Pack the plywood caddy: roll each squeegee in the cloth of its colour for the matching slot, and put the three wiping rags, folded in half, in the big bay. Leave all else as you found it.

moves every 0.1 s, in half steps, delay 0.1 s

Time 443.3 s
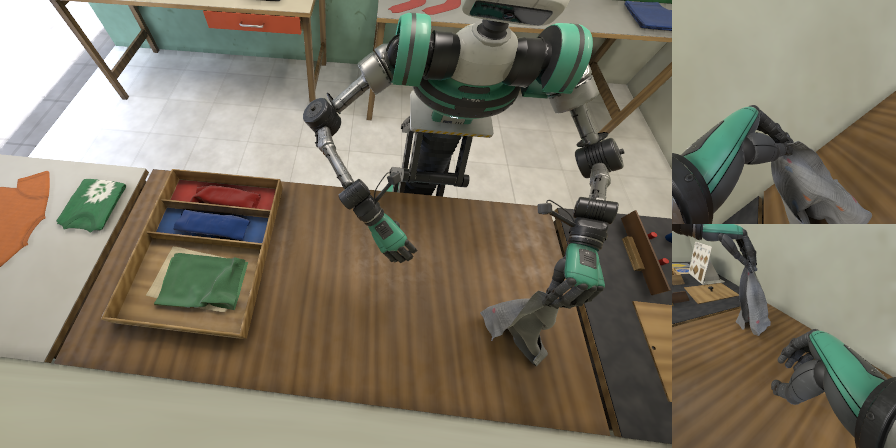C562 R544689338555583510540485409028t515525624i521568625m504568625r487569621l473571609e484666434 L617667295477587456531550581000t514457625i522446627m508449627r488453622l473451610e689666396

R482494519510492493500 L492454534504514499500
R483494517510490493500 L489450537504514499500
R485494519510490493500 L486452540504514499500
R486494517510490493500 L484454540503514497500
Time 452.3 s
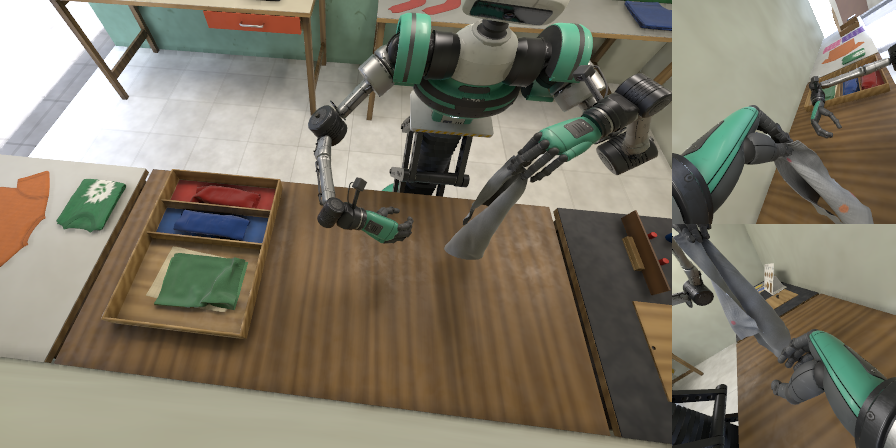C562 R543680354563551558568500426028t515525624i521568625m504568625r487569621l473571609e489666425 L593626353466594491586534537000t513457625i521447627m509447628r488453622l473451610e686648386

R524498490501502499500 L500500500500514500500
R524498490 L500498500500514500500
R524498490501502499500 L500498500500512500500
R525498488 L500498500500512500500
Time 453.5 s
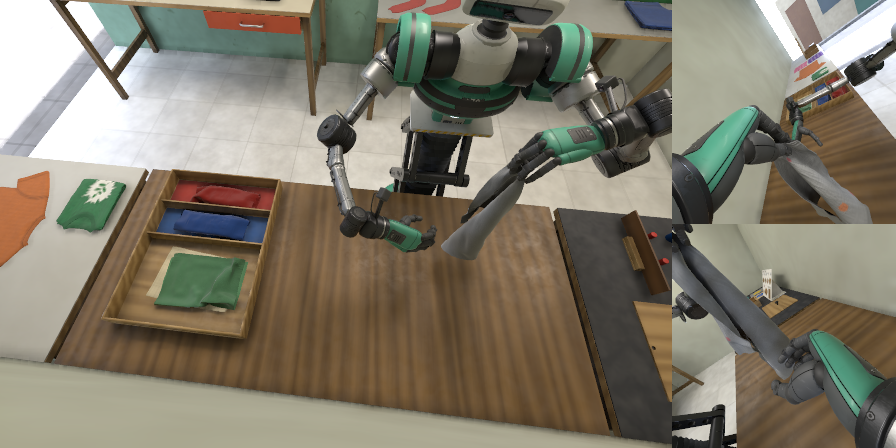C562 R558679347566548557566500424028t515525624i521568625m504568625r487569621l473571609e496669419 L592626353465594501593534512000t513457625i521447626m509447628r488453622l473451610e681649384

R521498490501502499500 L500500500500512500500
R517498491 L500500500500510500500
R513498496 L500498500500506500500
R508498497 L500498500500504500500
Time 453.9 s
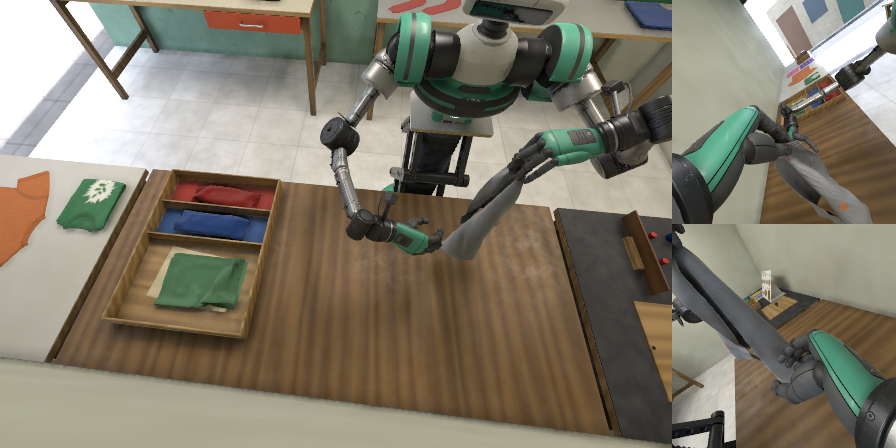C562 R561679345567547557565500424028t515525624i521568625m504568625r487569621l473571609e498669417 L592626353465594504594534506000t513457625i521447626m509447628r488453622l473451610e680649383

hold
hold
R500500500
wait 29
R503500503500502500500e492496503
R507498504500504500500
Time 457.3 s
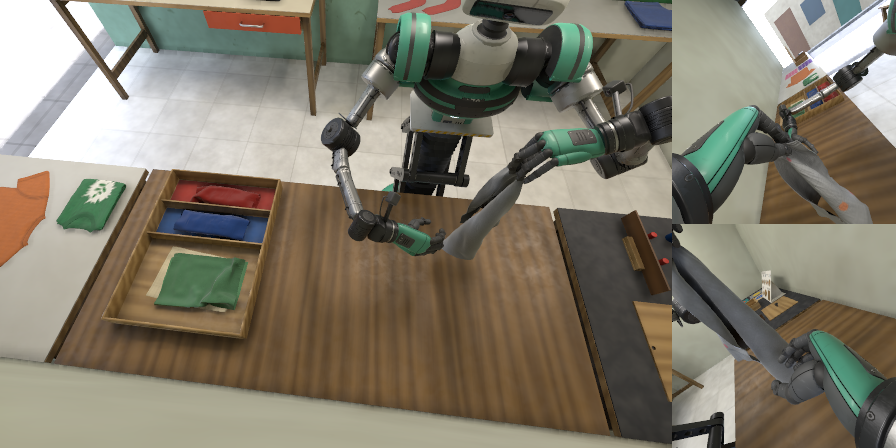C562 R562679344567547557565500424028t515525624i521568625m504568625r487569621l473571609e498669417 L592626353465594504594534505000t513457625i521447626m509447628r488453622l473451610e679649383

R510498507500506500500
R513498510500508500500
R517500511500512500500
R520498511500512500500
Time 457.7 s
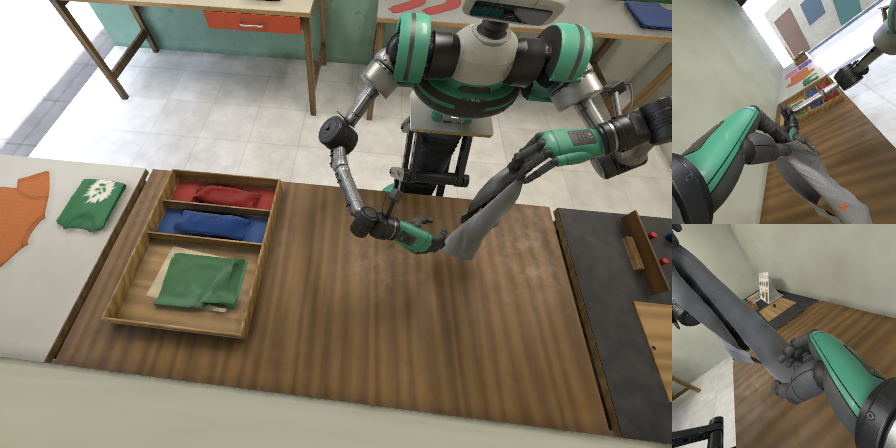C562 R564679346570547554561500421028t515525624i521568625m504568625r487569621l473571609e496670420 L592626353465594504594534505000t513457625i521447626m509447628r488453622l473451610e679649383

R521500512500514500500
R520500514500514500500
R521500515500514500500
R523498514500512500500
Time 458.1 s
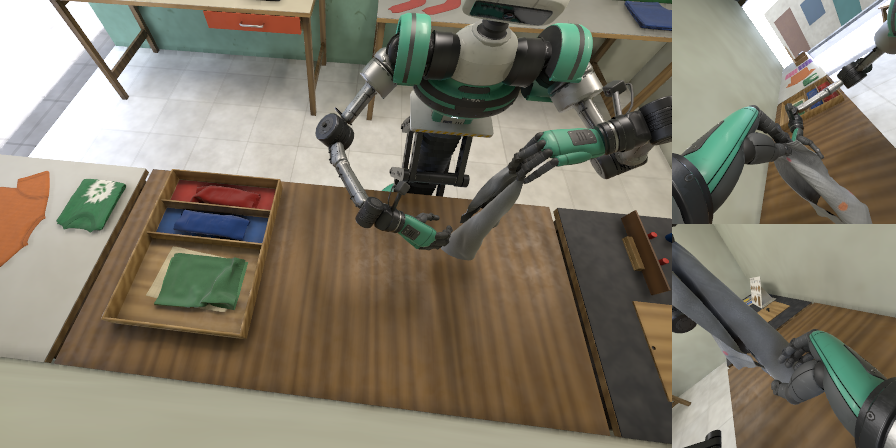C562 R569679348575547547553500415028t515525624i521568625m504568625r487569621l473571609e493671425 L592626353465594504594534505000t513457625i521447626m509447628r488453622l473451610e679649383

R521498512500512500500
R521498512501514499500
R521498512500514500500
R521498515500512500500
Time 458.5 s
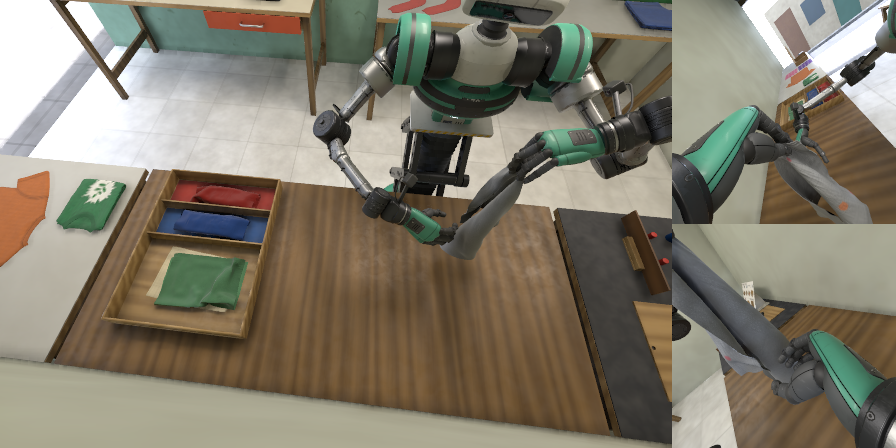C562 R574679350579547540545500411028t515525624i521568625m504568625r487569621l473571609e491672430 L592626353465594504594534505000t513457625i521447626m509447628r488453622l473451610e679649383

R519500512500512500500
R516500510500510500500
R511498508500506500500
R509500506500504500500
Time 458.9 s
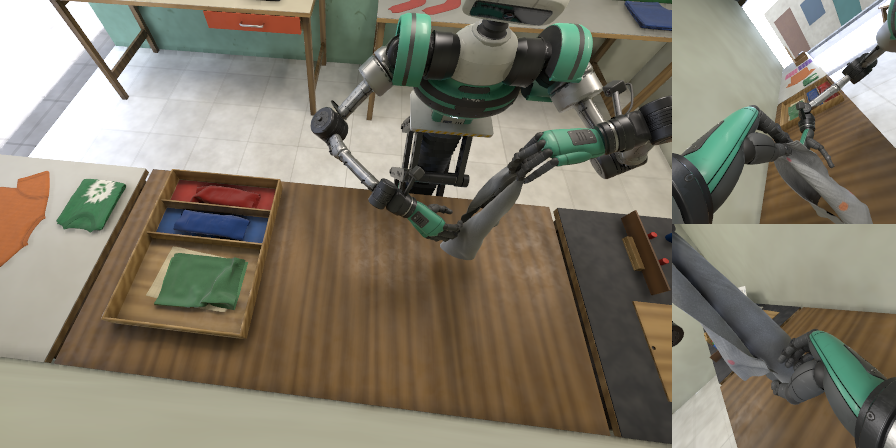C562 R577679352581547533538500407028t515525624i521568625m504568625r487569621l473571609e489672432 L592626353465594504594534505000t513457625i521447626m509447628r488453622l473451610e679649383

hold
R501500501
hold
hold
R501500501
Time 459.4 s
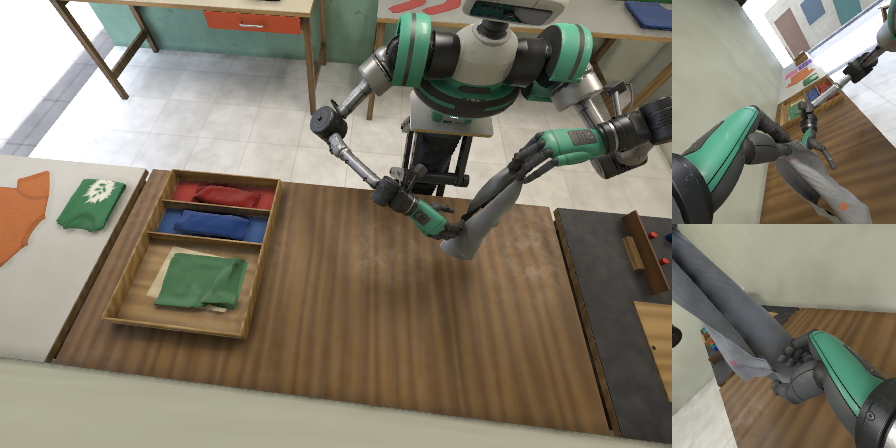C562 R578679353582547532537500407028t515525624i521568625m504568625r487569621l473571609e489672433 L592626353465594504594534505000t513457625i521447626m509447628r488453622l473451610e679649383

R504502501
R509504503
R510506504
R513506504
R514508505
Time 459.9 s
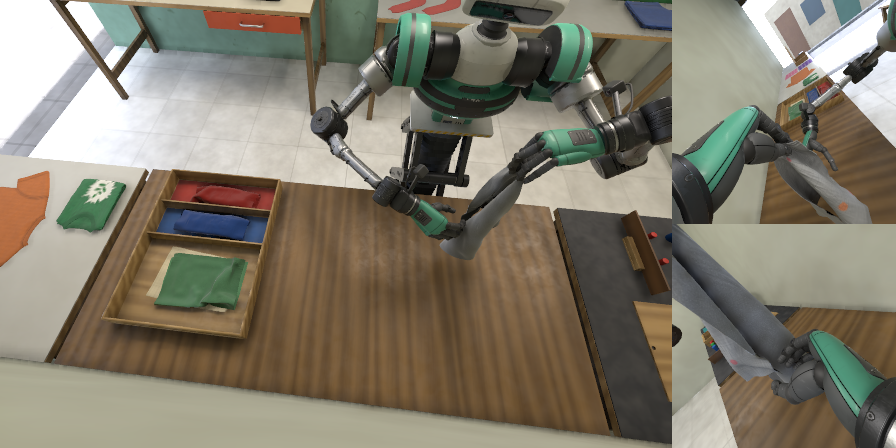C562 R580680353582547532537500407028t515525624i521568625m504568625r487569621l473571609e490673433 L592626353465594504594534505000t513457625i521447626m509447628r488453622l473451610e679649383

R514510505
R516510507
R517510505
R517508505
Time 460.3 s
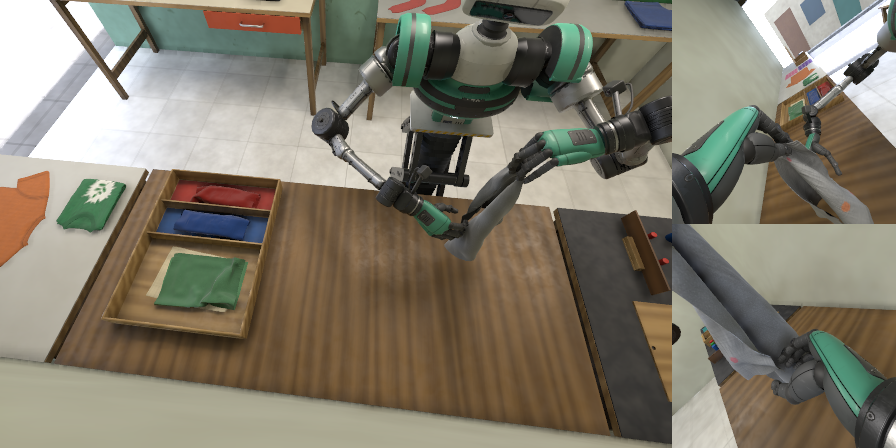C562 R583682354582547532537500407028t515525624i521568625m504568625r487569621l473571609e491674433 L592626353465594504594534505000t513457625i521447626m509447628r488453622l473451610e679649383

R513508504
R510506504
R507506504
R506504503
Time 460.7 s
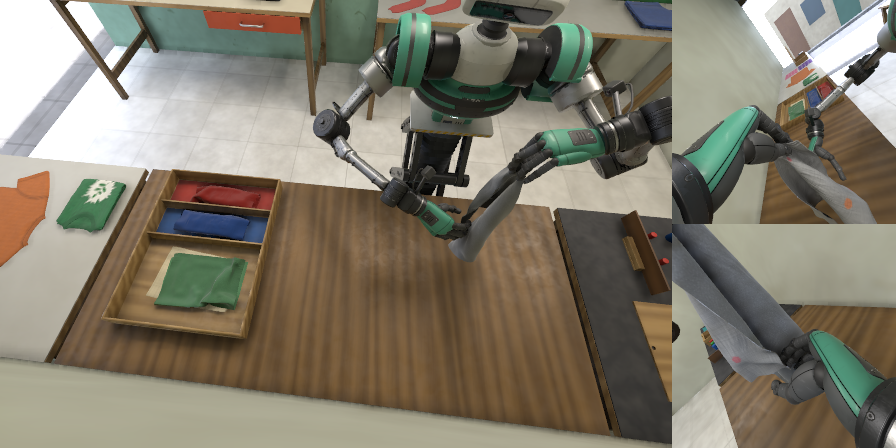C562 R585683355582547532537500407028t515525624i521568625m504568625r487569621l473571609e492675433 L592626353465594504594534505000t513457625i521447626m509447628r488453622l473451610e679649383

hold
hold
hold
hold
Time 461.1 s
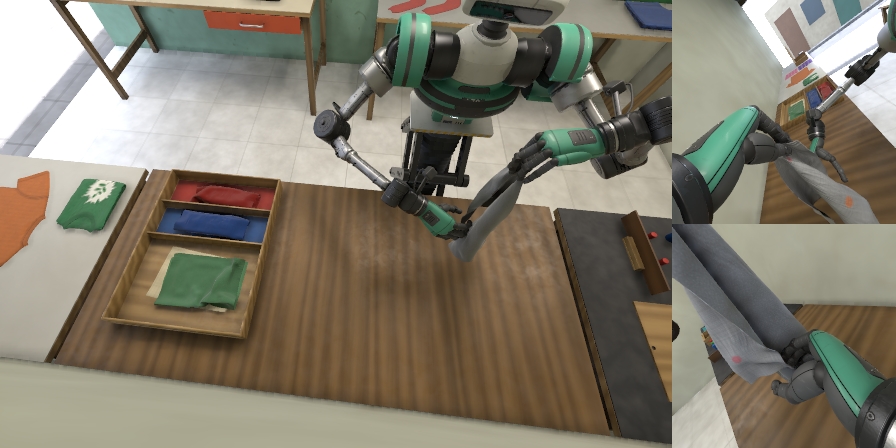C562 R586684355582547532537500407028t515525624i521568625m504568625r487569621l473571609e492675433 L592626353465594504594534505000t513457625i521447626m509447628r488453622l473451610e679649383

hold
hold
hold
hold
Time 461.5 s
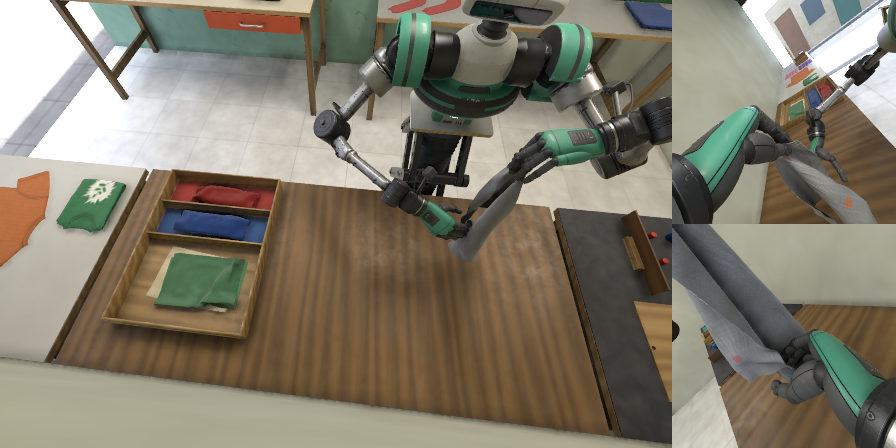C562 R586684355582547532537500407028t515525624i521568625m504568625r487569621l473571609e492675433 L592626353465594504594534505000t513457625i521447626m509447628r488453622l473451610e679649383

hold
hold
hold
hold
R503494500t500504500i500497500m500496500r500496500l500496500
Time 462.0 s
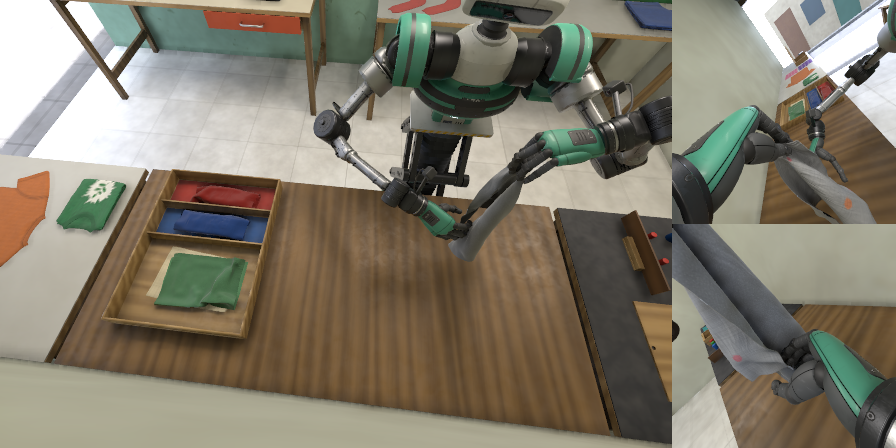C562 R586684355582547532537500407028t515525624i521568625m504568625r487569621l473571609e492675433 L592626353465594504594534505000t513457625i521447626m509447628r488453622l473451610e679649383

R503490500t500505500i500496500m500495500l500495500
R503486497m500495500r500496500
R503488497t500504500i500496500m500495500r500496500l500495500
R501490499t500504500i500496500m500495500r500496500l500495500
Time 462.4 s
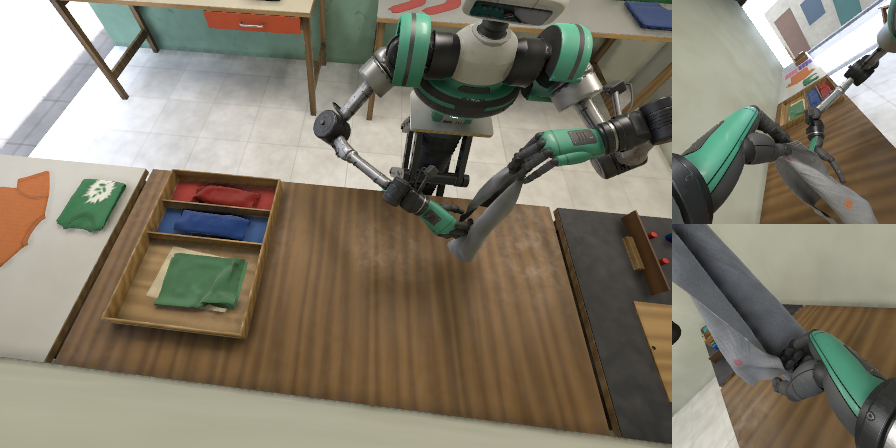C562 R586682355582547532537500407018t515530624i521564625m504563625r487564621l472566609e492675432 L592626353465594504594534505000t513457625i521447626m509447628r488453622l473451610e679649383

Ri500496500m500495500r500496500
Rt500504500i500496500m500495500r500495500l500495500
R500500500t500504500i500496500m500495500r500495500l500495500
Rt500504500i500496500m500495500r500495500l500495500
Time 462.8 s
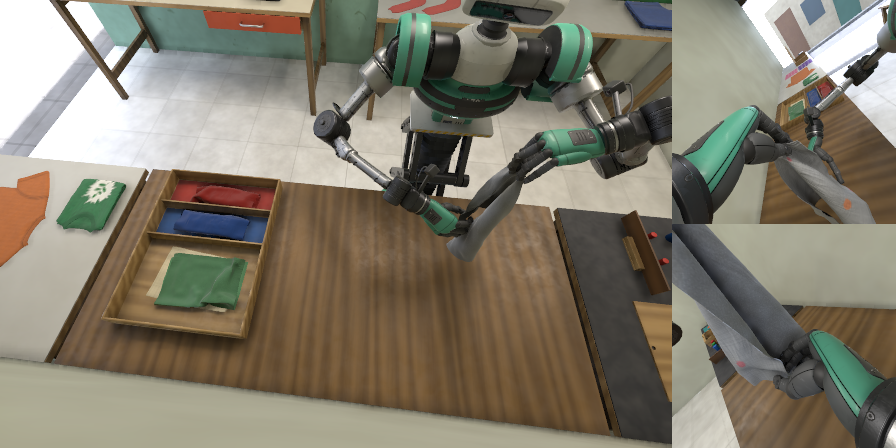C562 R586681355582547532537500407008t515535624i521559625m504557625r487558621l472559609e492674432 L592626353465594504594534505000t513457625i521447626m509447628r488453622l473451610e679649383

Rt500504500i500496500m500495500r500495500l500495500
Rt500504500i500496500m500495500r500495500l500495500
Rt500504500i500496500m500495500r500495500l500495500
Rt500504500i500495500m500495500r500495500l500495500
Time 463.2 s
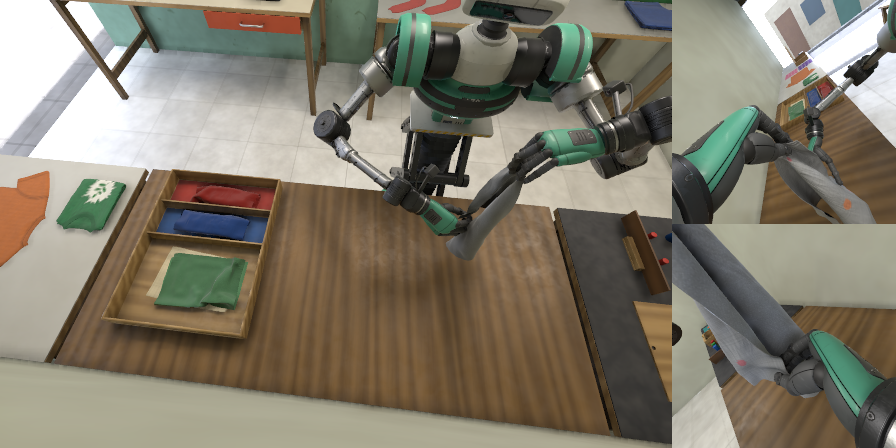C562 R586681355582547532537500407000t515538625i521555626m504551626r487552622l472553609e492674432 L592626353465594504594534505000t513457625i521447626m509447628r488453622l473451610e679649383

Rt500506500i500495500r500495500l501496500
Rt500507499i500494499m500496499
Rt500505499
Rt501517494i499490496m501492496l500499500
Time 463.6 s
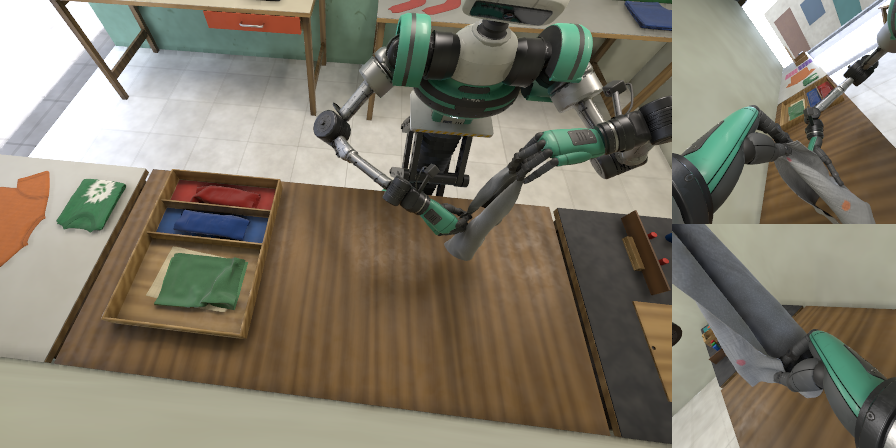C562 R586681355582547532537500407000t515538626i522552626m503551627r487547622l473549609e492674432 L592626353465594504594534505000t513457625i521447626m509447628r488453622l473451610e679649383

Rt503529487i498485493m502489494
Rt504537482i497481491m502487493
hold
hold
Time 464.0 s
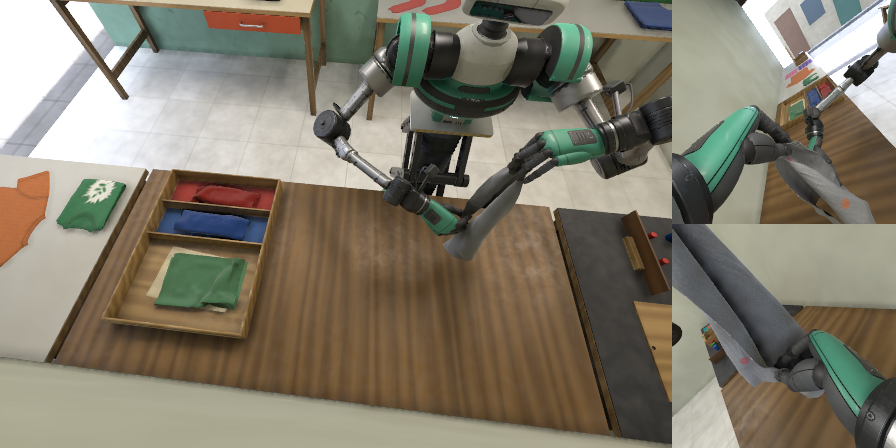C562 R586681355582547532537500407000t516543624i523551626m505548626r487547622l472549609e492674432 L592626353465594504594534505000t513457625i521447626m509447628r488453622l473451610e679649383

hold
hold
hold
hold
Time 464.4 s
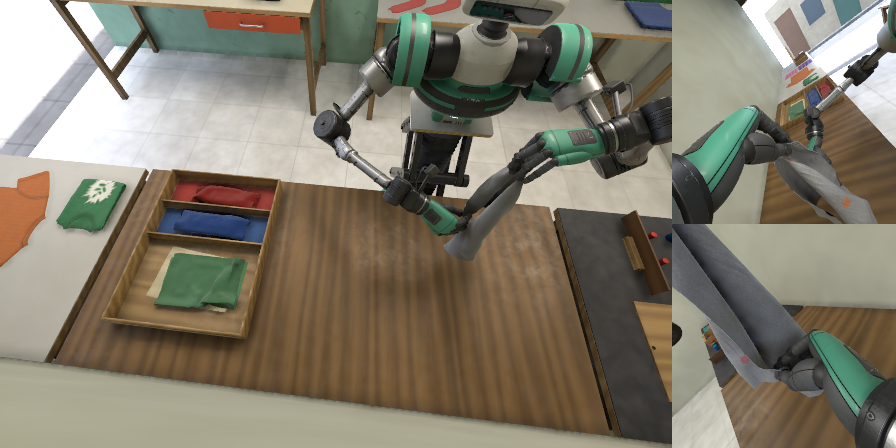C562 R586681355582547532537500407000t516543624i523551626m506548626r487547622l472549609e492674432 L592626353465594504594534505000t513457625i521447626m509447628r488453622l473451610e679649383

hold
hold
hold
hold
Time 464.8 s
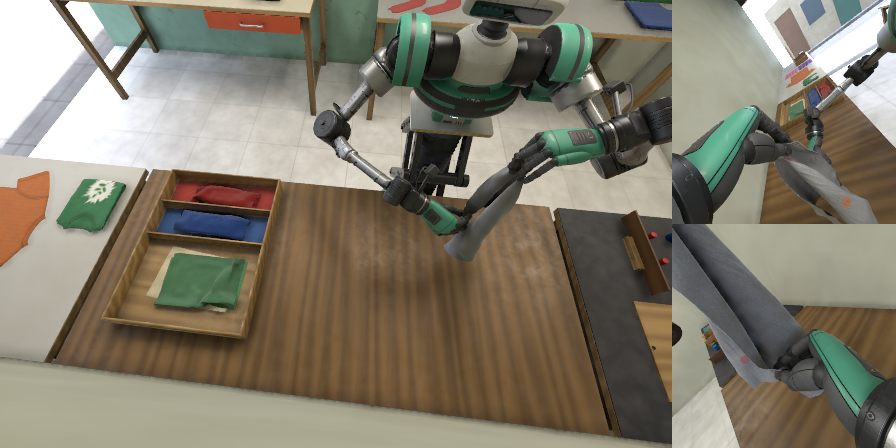C562 R586681355582547532537500407000t516543624i523551626m506548626r487547622l472549609e492674432 L592626353465594504594534505000t513457625i521447626m509447628r488453622l473451610e679649383

hold
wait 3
R497498500499502501500 L501500499
R493496499497502503500 L501500499503496500500
R489494497497502506500 L504500499504492499500
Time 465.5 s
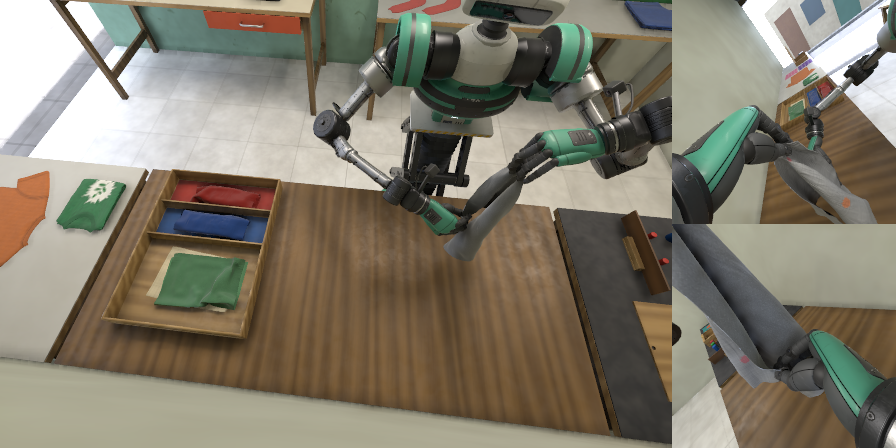C562 R586681354582548531536500407000t516543624i523551626m506548626r487547622l472549609e491674432 L593626353465594504594534506000t513457625i521447626m509447628r488453622l473451610e679649383

R486492497496504507500 L506498497506490500500
R483490497494504511500 L506498494506488500500
R480490497493504513500 L506500494508484500500
R477488497493504513500 L506500494508484500500
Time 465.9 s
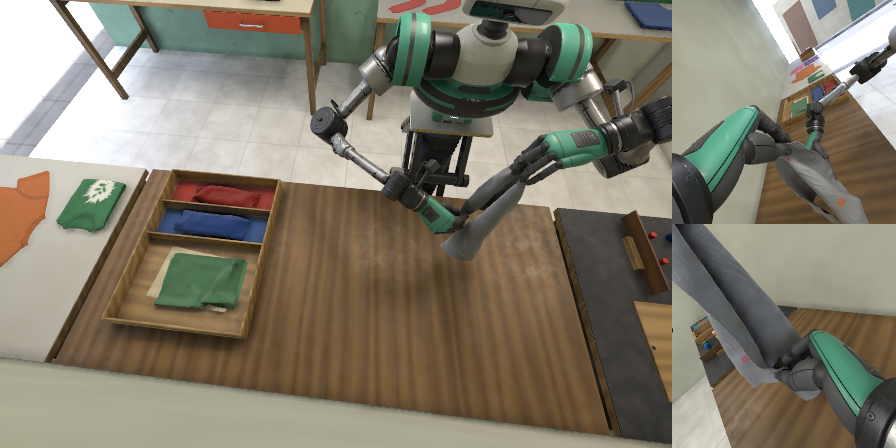C562 R582680354579555527534499406000t516543624i523551626m506548626r487547622l472549609e489671432 L594626352465594506593533516000t513457625i521447626m509447628r488453622l473451610e681649383

R479486496492506511500 L507500496508484500500
R480486497492506514500 L507498496510484498500
R480486497493506513500 L508500494510484498500
R480486497493504513500 L508500494508484500500
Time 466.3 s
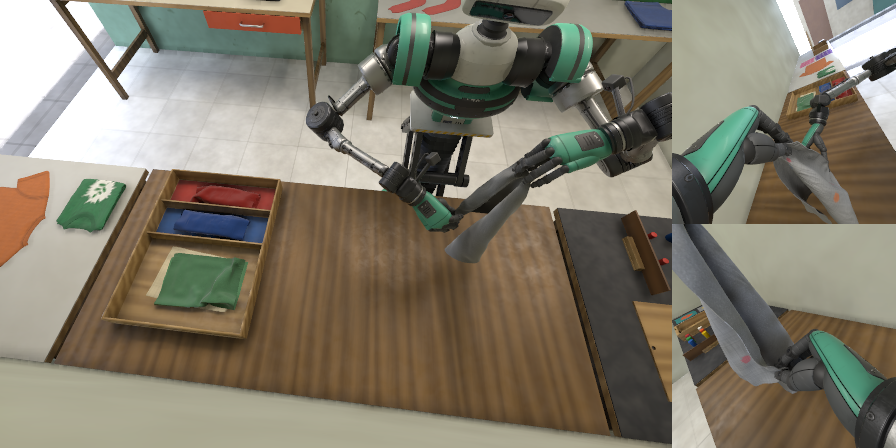C562 R578677353574564521530497405000t516543624i523552626m506548626r487547622l472549609e485667433 L595626351465593508591531528000t513457625i521447626m509447628r488453622l473451610e683648384

R480484497493504513500 L508500494510484501500
R482484499492506514500e483474503 L508498494511484503500
R482484499492506514500 L508500494511484503500
R482484499492506514500 L508500494511486506500
